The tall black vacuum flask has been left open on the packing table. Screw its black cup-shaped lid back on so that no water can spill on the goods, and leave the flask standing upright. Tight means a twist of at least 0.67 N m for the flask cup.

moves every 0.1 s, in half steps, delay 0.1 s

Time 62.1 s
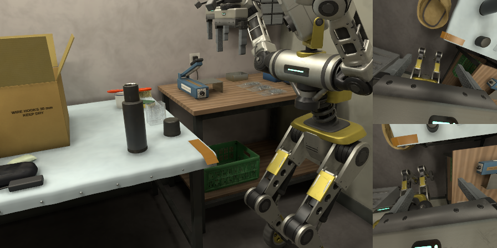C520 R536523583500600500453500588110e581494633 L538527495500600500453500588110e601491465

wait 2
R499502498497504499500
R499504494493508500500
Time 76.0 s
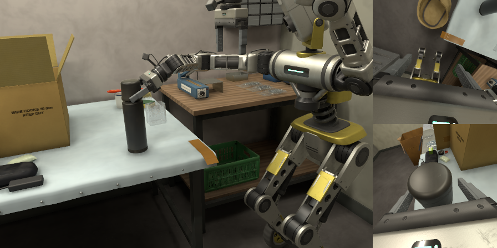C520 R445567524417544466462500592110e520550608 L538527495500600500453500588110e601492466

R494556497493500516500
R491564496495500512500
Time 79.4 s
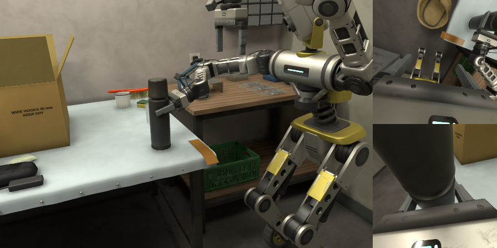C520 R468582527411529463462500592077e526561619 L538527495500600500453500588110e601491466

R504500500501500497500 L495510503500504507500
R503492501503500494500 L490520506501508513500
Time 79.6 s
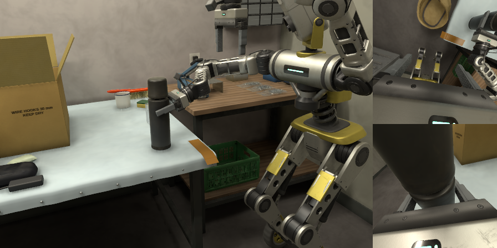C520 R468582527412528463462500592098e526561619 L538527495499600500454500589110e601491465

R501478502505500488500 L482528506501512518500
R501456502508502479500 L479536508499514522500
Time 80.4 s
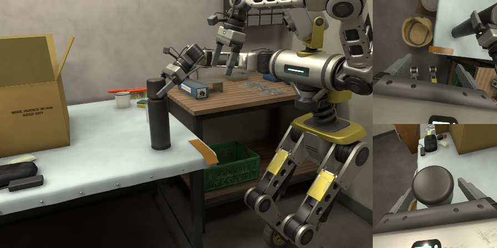C520 R469564529427562470462500593110e523546614 L529542498467594503474488596110e606492456

R504496500515500461500 L477540511500516528500e506506483
R504500500514500464500 L475540512500516528500e504506486
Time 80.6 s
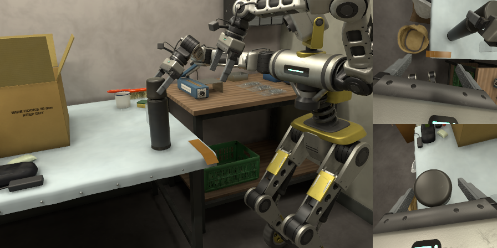C520 R470562529436573474462500592110e521543610 L527546500458591505482486597110e607492454

R504500502514500464500 L475540512499518526500e499506491
R504498502516500463500 L471538514499518526500e495504499
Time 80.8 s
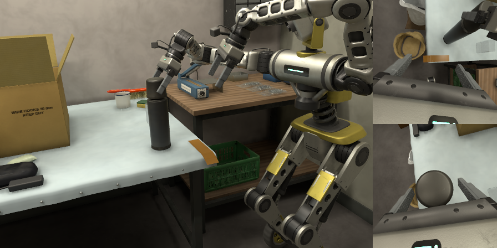C520 R470562528447582478462500592110e520541606 L524551501449586508489485598110e608493452

R504496502516500463500 L466538517500516528500e490502506
R505496501515500466500 L459538521500516528500e482502517
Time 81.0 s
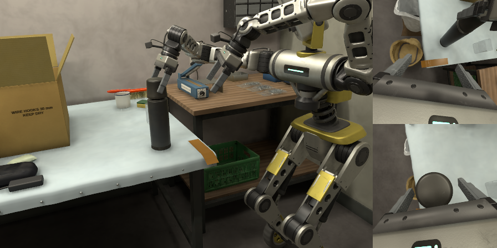C520 R471562529459590483462500592110e519539601 L521555502442581511498485599110e607493452

R504496502515500466500 L457538525500518528500e475500528
R504496502515500466500 L455538526500518528500
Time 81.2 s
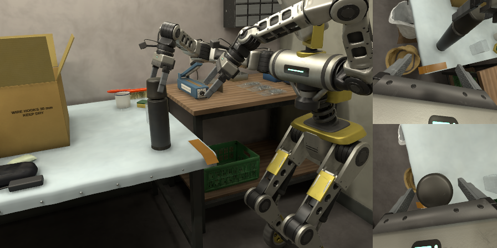C520 R471561529471595488462500592110e518537595 L517559505435574515505485599110e605493454

R504496502515500466500 L457538525501518525500e459528505
R504496502512502472500 L457538525501518525500e445568465
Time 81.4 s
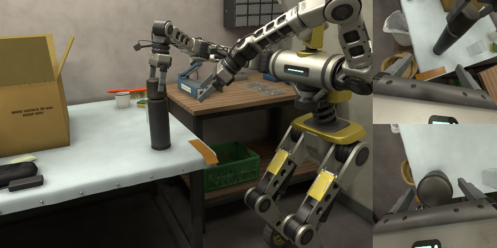C520 R472561529487599494461500592110e518533585 L511565508428566521515486598110e599496457

R502496499510496481488 L454536524500516528500
R501498502507460489500 L452534525501516530500
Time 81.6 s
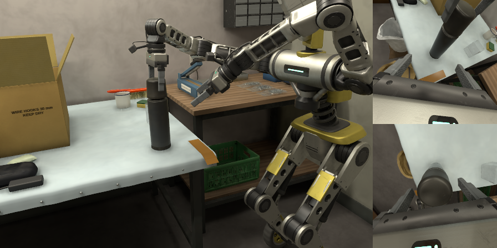C520 R472560529495600497462501592110e518533582 L507568510425561525521487597110e596500454

R501500502502418496500 L452534525501516530500
R500500500500396500500 L454536524498516529500
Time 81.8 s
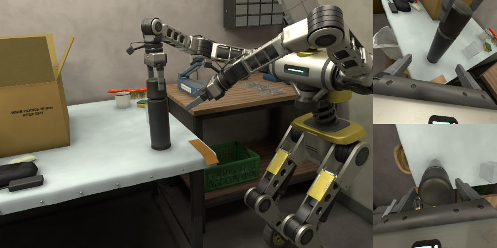C520 R473560530501600500444500583098e518532578 L501573514419551531529489595110e587517447

R500500500501390502500 L455536526498518529500
R500500500500388500500 L460532526499516526500
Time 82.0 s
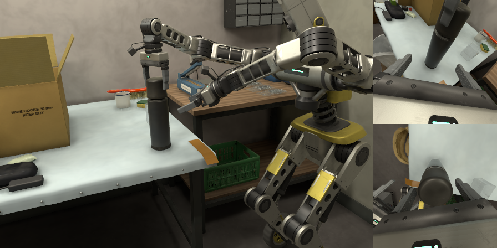C520 R473560530500600500416500555098e518532578 L496577517417543535536494593110e583528445

R500500500500388500500e501494502 L465528520500514523500
R500500500500390500500 L476520514500510516500
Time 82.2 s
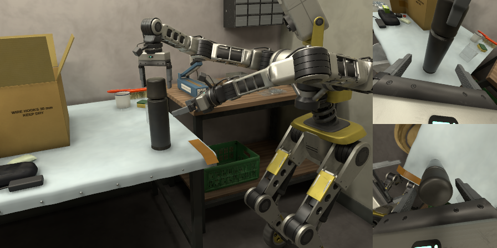C520 R473560529500600500404500527098e518532578 L493580519416537539540496591110e582533445

R500498500498390501500 L486514508500506512500
R500500500500390500500
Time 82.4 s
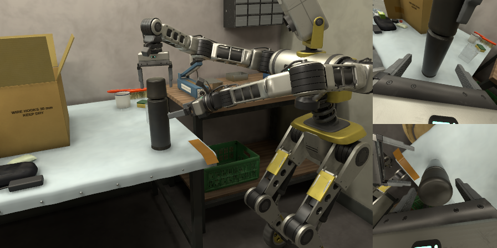C520 R473560530500600500401500486098e518532578 L490582520415532542544499590110e581541445

R498502501500390500500 L498502501
R500500500500388500500e501496502
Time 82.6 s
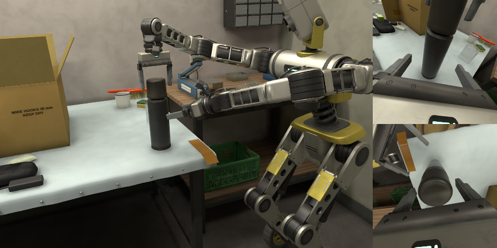C520 R473560530500600500414500448098e518532578 L489583521415529543545500589110e581544445

R500500500500388500500
R500498500500390500500
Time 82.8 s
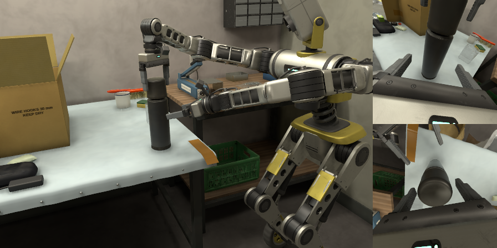C520 R473560530500600500451500413098e518531578 L489583521415529543545500589110e581544445

R499500498500390500500
R500500500500390500500
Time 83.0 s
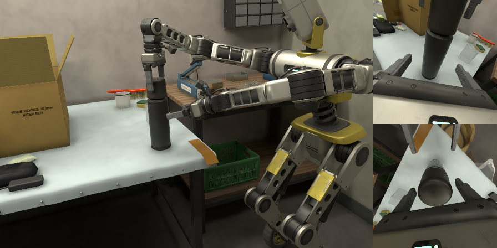C520 R473560530500600500479500402098e518532578 L489583521415529543545500589110e581544445

R500500500500394500500e502496503
R500500500500430500500
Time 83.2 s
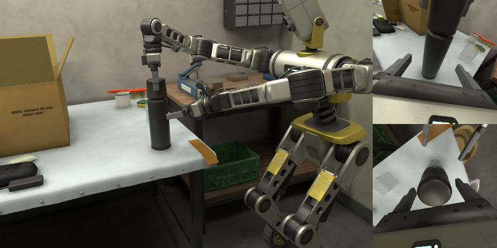C520 R472560529500600500519500402098e518532578 L489583521415529543545500589110e581544445

R500500500500472500500
hold
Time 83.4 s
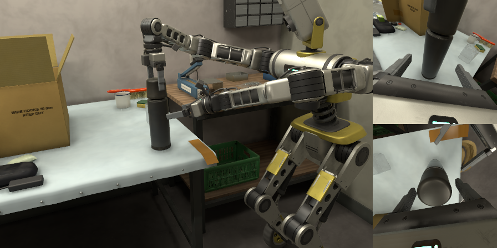C520 R472560529500600500547500412098e519531578 L489583521415529543545500589110e581544445

hold
L488500507
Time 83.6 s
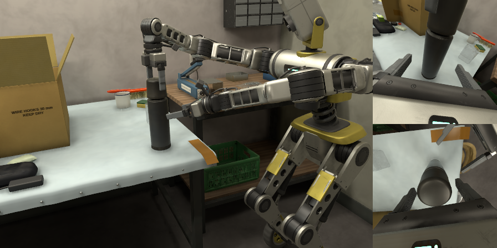C520 R473560529500600500549500413098e519531578 L489583521415529543545500589110e581544445

L473500513
L456500523
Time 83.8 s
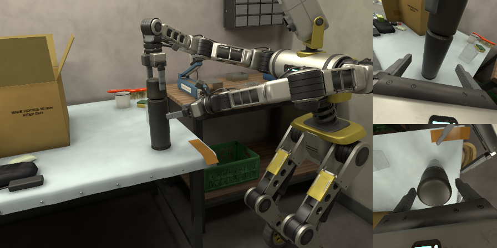C520 R473560529500600500549500413098e518531578 L488583521415529543545500589110e580544445

L439500531e468496560
L431500536
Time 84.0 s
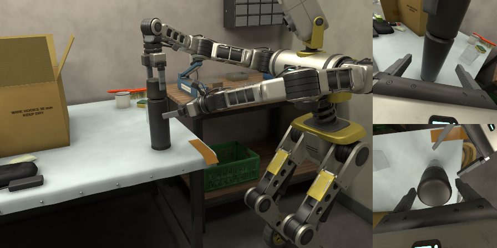C520 R473560529500600500549500413098e518531578 L484583523415529543545500589110e578545449

L432500535
L447500528
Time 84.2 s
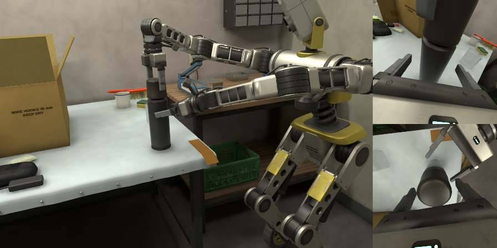C520 R473560529500600500549500413098e519532578 L476583527415529543545500589110e574544457

L464500518
L482498508500500500500
